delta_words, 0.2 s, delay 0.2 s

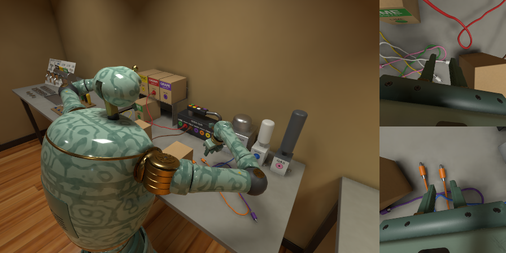R 131 638 799, -21 92 32, 83 0 56, 30. L -336 534 1105, 21 97 13, 55 0 -83, 28. Base. Camera 732, 2 51 86, 100 -4 0

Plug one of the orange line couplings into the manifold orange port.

R left 9 down 51 away 13 tipaway 6 cw 1 tipleft 4 L right 0 B500500500
